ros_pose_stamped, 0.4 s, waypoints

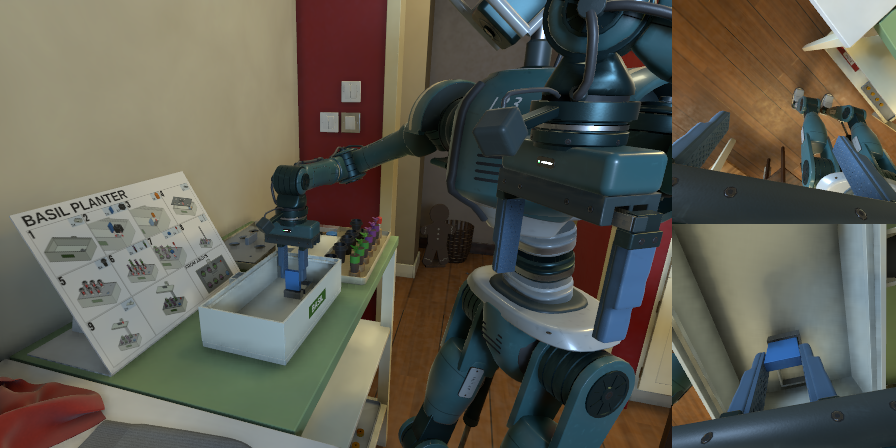R 390 -239 71, 0 0 -100, 82 -57 0, 33. L 253 329 293, 0 -1 -100, 0 -100 1, 110. Base. Camera 507 589 447, -24 -92 -30, -97 25 0
right_pose: {position: {x: 0.3898, y: -0.2391, z: 0.0714}, orientation: {x: -0.885, y: -0.466, z: -0.003, w: 0.001}}
right_gripper: {position: 0.0331}
left_pose: {position: {x: 0.2529, y: 0.3295, z: 0.2929}, orientation: {x: 1.000, y: 0.000, z: -0.001, w: 0.005}}
left_gripper: {position: 0.1100}
base: {forward: 0.0000, left: 0.0000, turn_left: 0.000}

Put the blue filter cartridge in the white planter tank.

right_pose: {position: {x: 0.3893, y: -0.2411, z: 0.0571}, orientation: {x: -0.883, y: -0.470, z: -0.001, w: -0.003}}
right_gripper: {position: 0.0286}
left_pose: {position: {x: 0.2528, y: 0.3295, z: 0.2930}, orientation: {x: 1.000, y: 0.000, z: -0.001, w: 0.005}}
